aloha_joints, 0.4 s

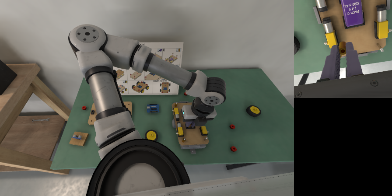R joints -23 107 92 141 81 76 67, 443 -225 126, 0 1 -100, -7 -100 -1, 12. Torso joints 652. Base. Head -7 54. Camera 242 -9 634, 58 -7 -81, -13 -99 0
[-0.398, 1.862, 1.614, 2.468, 1.416, 1.324, 1.167, 0.11, 0.652, 0.000, 0.000, 0.000, -0.128, 0.948]

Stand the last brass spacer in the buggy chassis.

[-0.096, 1.850, 1.661, 2.384, 1.441, 1.306, 0.961, 0.00, 0.652, 0.000, 0.000, 0.000, -0.128, 0.948]
